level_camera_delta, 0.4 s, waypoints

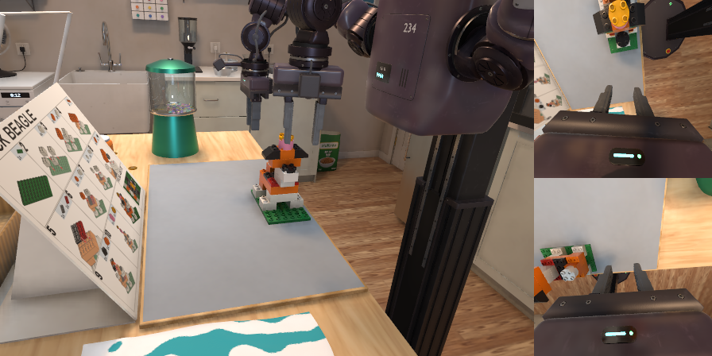R -24 253 913, 0 100 0, -27 0 96, 38. L 70 191 613, 0 100 1, 100 0 1, 38. Base. Camera 410, 2 41 91, 100 -5 0

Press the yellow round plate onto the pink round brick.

R499500500 L507516440499500500500 B500500500
